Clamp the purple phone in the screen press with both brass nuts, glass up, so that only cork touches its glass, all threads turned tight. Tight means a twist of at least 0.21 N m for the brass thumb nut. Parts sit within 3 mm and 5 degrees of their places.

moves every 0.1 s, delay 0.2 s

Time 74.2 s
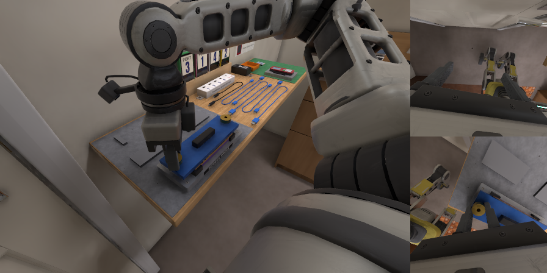C541 R485560303500600500504500600028e550501335 L415520214500600500574500567110e411491147 E458541

R500500500500559500500e501489495
R500500499500560500500
R500500499500560500500
R500500499500560500500e500488493
R500500499500560500500
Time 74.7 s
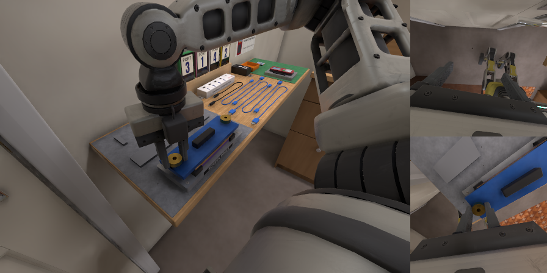C541 R485561303500600500591500541028e550496332 L415520214500600500574500567110e411491147 E458541

R500500499500559500500
R500500499500559500500e500487492
R500500499500556500511
R500500499500535500500
R500500500500513500500
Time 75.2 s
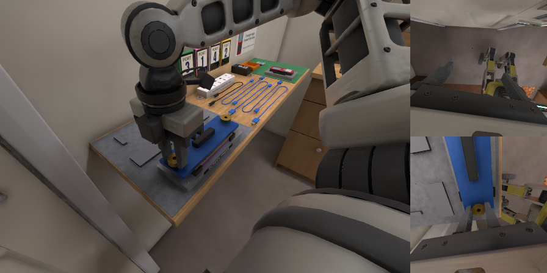C541 R485560303500600500577500437028e551489329 L415520214500600500574500567110e411491146 E458541

hold
hold
hold
R500500500500475500500
R500500500500451500500e500510507
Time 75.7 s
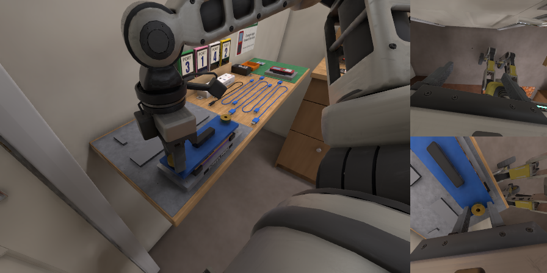C541 R485560303500600500554500416039e551488327 L415520214500600500574500567110e412491147 E458541

R500501501500441500500
R500500500500440500500e500511507
R500500500500440500500
R500500500500441500500
R500500500500441500500e499510505
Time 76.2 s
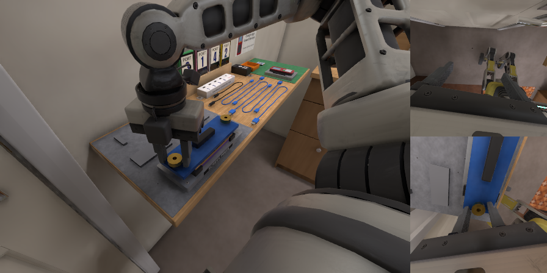C541 R485560303500600500600500491039e551493331 L415520214500600500574500567110e411491147 E458541

R500500500500440500500
R500500500500440500500e498508503
R500501500500441500500
R500500500500441500500
R500500500500440500500e498508503
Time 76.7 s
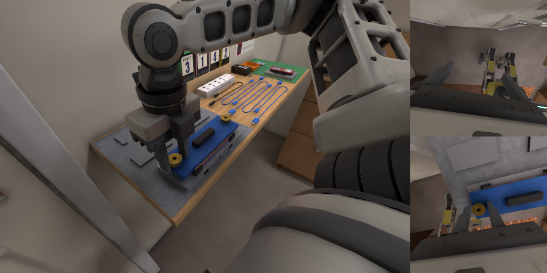C541 R485560303500600500553500585039e550498333 L415520214500600500574500567110e411491147 E458541

R500500500500440500500
R500500500500440500500
R500500501500441500500e498508503
R500500500500441500500
R500500500501440500500
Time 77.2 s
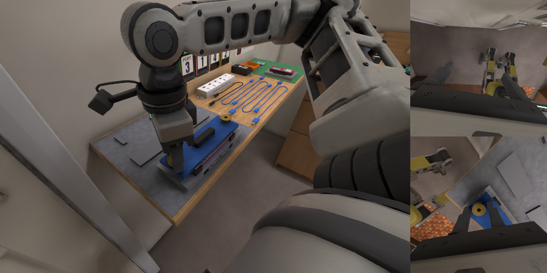C541 R485560303500600500448500585039e550504336 L415520214500600500574500567110e411491147 E458541

R500500500500440500500e498507502
R500500500500440500500
R500500500500441500500
R500500500500441500500e498506502
R500500500500440500500
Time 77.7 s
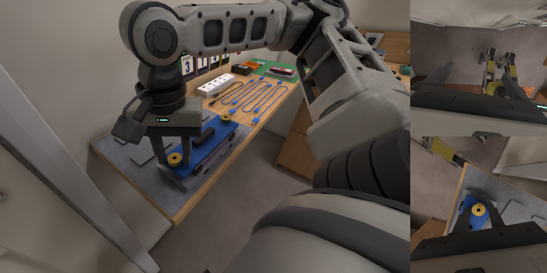C541 R485560303500600500400500491039e549508337 L415520214500600500574500567110e411491147 E458541

R500500500500440500500
R500501500500440500500e499507502
R500500500500441500500
R500500500500445500478
R500500500500465500500
